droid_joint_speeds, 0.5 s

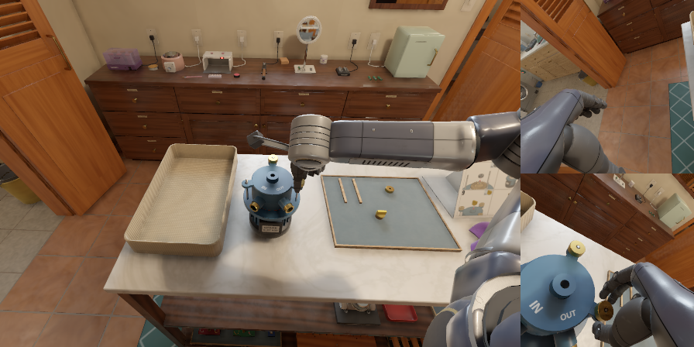R joints 45 101 -95 109 62 -85 97, 486 -188 204, -1 -1 -100, 87 -49 0, 32, tips 15 23 124, 24 70 125, 6 71 126, -9 40 66, -21 39 59. L joints 95 86 -58 113 77 -91 33, 378 441 308, 0 0 -100, -94 -35 0, 96, tips 15 12 123, 21 -106 124, 4 -106 125, -13 -107 122, -28 -104 102. Torso joints 630. Base. Head -12 45. Camera 101 -2 640, 70 -15 -70, -21 -98 1

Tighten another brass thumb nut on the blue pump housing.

[0.54, -0.12, 0.06, -0.06, 0.58, 1.07, -2.21, 0.67, 0.000, 0.000, 0.000, 0.000, 0.000, 0.000, 0.000, 0.000, 0.000, 0.000, 0.000, 0.000, 0.000, 0.000, 0.000, 0.01, -0.02, -0.01, -0.01, -0.01, 0.01, -0.02, 0.00, 0.000, 0.000, 0.000, 0.000, 0.000, 0.000, 0.000, 0.000, 0.000, 0.000, 0.000, 0.000, 0.000, 0.000, 0.000, 0.003, 0.000, 0.000, -0.002, 0.00, 0.00]
